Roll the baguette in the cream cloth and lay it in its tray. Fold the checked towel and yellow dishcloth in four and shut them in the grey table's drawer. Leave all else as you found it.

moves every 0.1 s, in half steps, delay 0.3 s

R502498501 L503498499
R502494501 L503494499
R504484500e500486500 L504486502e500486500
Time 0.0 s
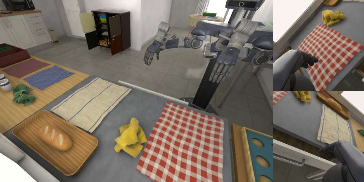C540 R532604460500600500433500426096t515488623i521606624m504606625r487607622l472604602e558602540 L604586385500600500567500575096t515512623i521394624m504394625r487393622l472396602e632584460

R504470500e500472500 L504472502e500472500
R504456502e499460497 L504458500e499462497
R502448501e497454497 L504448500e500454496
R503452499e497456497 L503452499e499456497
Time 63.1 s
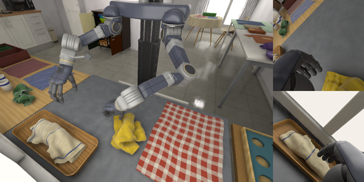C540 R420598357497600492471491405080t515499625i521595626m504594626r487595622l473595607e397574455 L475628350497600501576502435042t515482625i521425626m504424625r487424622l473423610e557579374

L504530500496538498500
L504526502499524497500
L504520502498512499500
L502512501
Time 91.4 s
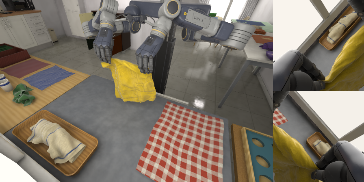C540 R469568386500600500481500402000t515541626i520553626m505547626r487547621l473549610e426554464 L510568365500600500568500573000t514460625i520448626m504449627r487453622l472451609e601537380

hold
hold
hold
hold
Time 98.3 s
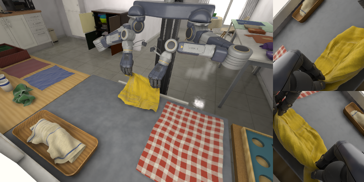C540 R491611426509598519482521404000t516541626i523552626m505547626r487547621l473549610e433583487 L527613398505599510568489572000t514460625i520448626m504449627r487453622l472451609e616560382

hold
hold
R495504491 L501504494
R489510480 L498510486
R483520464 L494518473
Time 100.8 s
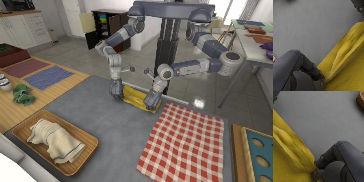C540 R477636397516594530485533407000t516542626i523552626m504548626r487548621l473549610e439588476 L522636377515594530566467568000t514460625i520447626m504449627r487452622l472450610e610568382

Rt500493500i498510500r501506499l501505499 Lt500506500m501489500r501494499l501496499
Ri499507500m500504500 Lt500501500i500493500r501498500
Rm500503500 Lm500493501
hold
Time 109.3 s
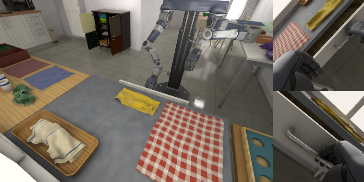C540 R533667447481591463459458419046t515517625i522579626m504576626r488578621l473584609e530612561 L596613452500600500566500575030t515476625i521431626m504431625r488430622l473428609e693558470

R549500599i499494499r500498500l500488500e533522587
R550498597l500488500e512506576
R550498597l500487500e488490556
R547500594i500496500
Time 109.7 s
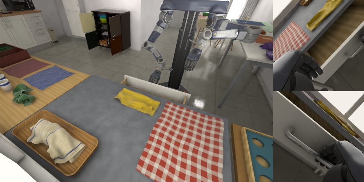C540 R543667466481591463460458419045t515517625i521578625m504576626r488577621l472583609e535619580 L596613452500600500566500575030t515476625i521431626m504431625r488430622l473428609e693558470

R541500580r500501500l500488500
R533500563l500488500
R522498543i500498500l500488500
R511494525i500499500l500488500
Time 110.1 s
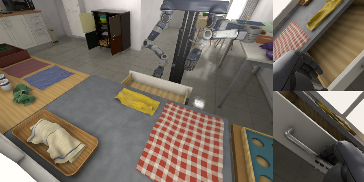C540 R553666486481591462460458419044t515517625i520575625m504576626r488576621l472580609e533617593 L596613452500600500566500575030t515476625i521431626m504431625r488430622l473428609e693558470

R504480511501502498500l499489500
R501462503506502496500i501501500
R496444498511502494500
R492428494514500493500l501502500
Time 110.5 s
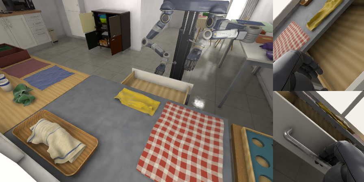C540 R557666494481591463460458419043t515517625i520573625m504576626r488577621l472578609e529615596 L596613452500600500566500575030t515476625i521431626m504431625r488430622l473428609e693558470

R479420488516492494500i500501500l500509500
R466418483519482493500i500502500l501510500
R453414477520472494500l501507500
R447412472520466496500
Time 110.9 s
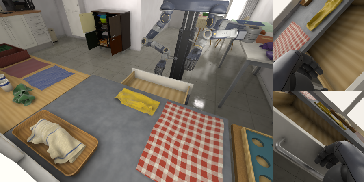C540 R557655494485594470458466416043t515517625i521574625m504576626r488577621l471569609e529614596 L596613453500600500566500575030t515476625i521431626m504431625r488430622l473428609e693558470

R442416469518464495500
R436422471516462494500
R423438476514458498500
R412454482512454499500
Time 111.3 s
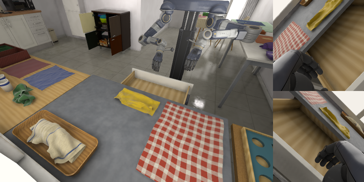C540 R547637489493598483474481405044t515518625i521576625m504576626r488577621l473579609e518607590 L596613453500600500566500575030t515476625i521431626m504431625r488430622l473428609e693558470

R402464484510454498500
R397468484507454499500
R402472484506454501500
R412476486506456501500
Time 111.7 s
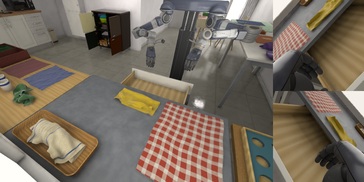C540 R531623484499600493505493400044t515518625i521576625m504576626r488577621l473579609e502585586 L596613453500600500566500575030t515476625i521431626m504431625r488430622l473428609e693558470

R436480491504466500500
R459486494502478501500
R481494498
hold
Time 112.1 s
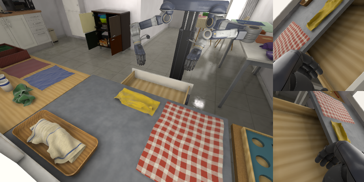C540 R509617480500600499537499407044t515518625i521576625m504576626r488577621l473579609e498575581 L596613453500600500566500575030t515476625i521431626m504431625r488430622l473428609e693558470

hold
R501498503500498500500
hold
hold
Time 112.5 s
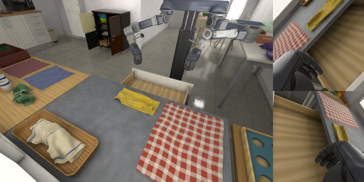C540 R503615479500600500546500411044t515518625i521576625m504576626r488577621l473579609e498574577 L596613453500600500566500575030t515476625i521431626m504431625r488430622l473428609e693558470

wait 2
B502500500
R502500501 B507502500
B515504499
B523507499
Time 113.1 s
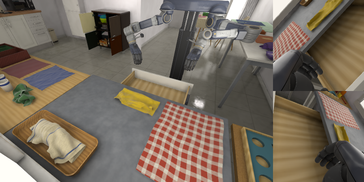C540 R503615480501600500547500412044t515518625i521576625m504576626r488577621l473579609e498574577 L596613453500600500566500575030t515476625i521431626m504431625r488430622l473428609e693558470

B531509499
B538510498
B543512498
B547513498
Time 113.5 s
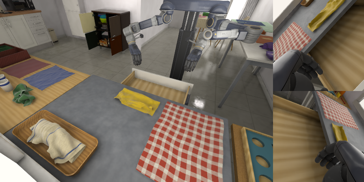C540 R502615474500600499547499412044t515518625i521576625m504576626r488577621l473579609e497574571 L595613447500600500566500575030t515476625i521431626m504431625r488430622l473428609e692558464

B551514497
B554515497
B555516497
B555515498
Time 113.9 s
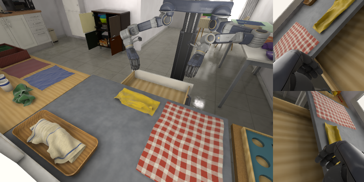C540 R498615456501600500546500411044t515518625i521576625m504576626r488577621l473579609e493574553 L591613428500600500566500575030t515476625i521431626m504431625r488430622l473428609e688558445

B554515498
B552515498
B550514497
B546512497
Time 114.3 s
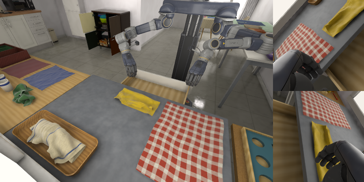C540 R492615432501600500546500411044t515518625i521576625m504576626r488577621l473579609e488574530 L585613404500600500567500574030t515476625i521431626m504431625r488430622l473428609e682558420

B540511498
B533509499
B527507499
B520506499
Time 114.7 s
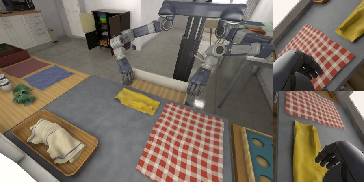C540 R487615411500600500545500411044t515518625i521576625m504576626r488577621l473579609e484574509 L579613381500600500568500574030t515476625i521431626m504431625r488430622l473428609e677558397

B512504499
hold
hold
hold
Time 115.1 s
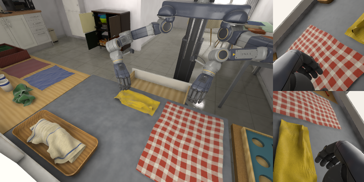C540 R484615398501600500545500410044t515518625i521576625m504576626r488577621l473579609e481574497 L576613369500600500568500573030t515476625i521431626m504431625r488430622l473428609e674558384

hold
hold
hold
hold
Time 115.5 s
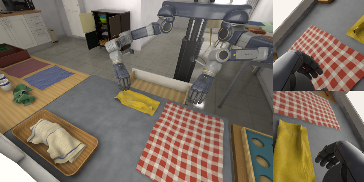C540 R484615398500600500544499410044t515518625i521576625m504576626r488577621l473579609e481574496 L576613369500600500568500573030t515476625i521431626m504431625r488430622l473428609e673558383

hold
hold
hold
R501502498500496500500t500495500i500504500m500504500r500504500l500504500 L490502508500508500500t500504500i500496500m500495500r500495500l500496500
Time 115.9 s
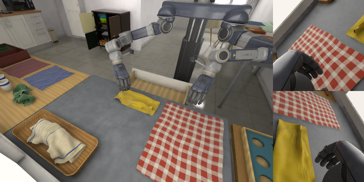C540 R483615397501600500544500410044t515518625i521576625m504576626r488577621l473579609e481574495 L576613368500600500568500573030t515476625i521431626m504431625r488430622l473428609e673558383

R502504496500492500500i500505500m500505500r500505500l500505500 L473506516500518500500t500512500i500488500m500488500r500489500l500490500
R501508492500486500500 L453510527500530500500r500489500
R499512488500480500500 L435514537500540500500e452506485
R499514487500476500500 L421518543500548500500l500496500e439508484
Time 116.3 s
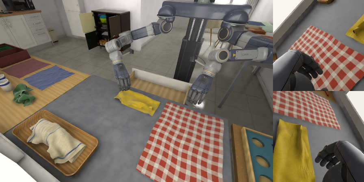C540 R483616397501600500545500411045t515517625i521577625m504577626r488578621l473580609e481574495 L575613369500600500570500572031t515476625i521430626m504430625r488429622l473427609e673558382

R500514485500474500500 L416518545499554502500m500499500l500498500e434508486
R500514485499474502500 L414518549499556502500e426510489
R500514485499474502500 L414518549500554500500e420516492
R500514485500474500500 L414518549502554501500e413520498
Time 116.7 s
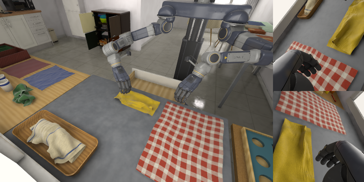C540 R483618395501600500557500418053t515513625i521581625m504581626r488582621l473584609e482574489 L561617376501600500587499549053t515487625i521419626m504419625r488419622l473418609e663560380

R500514485500474500500 L415518547501554503500e412524504
R503514484500474500500 L416518545499554502500
R509516484499476502500 L416522545499552502500
R525524483499478502500 L416526541499546502500
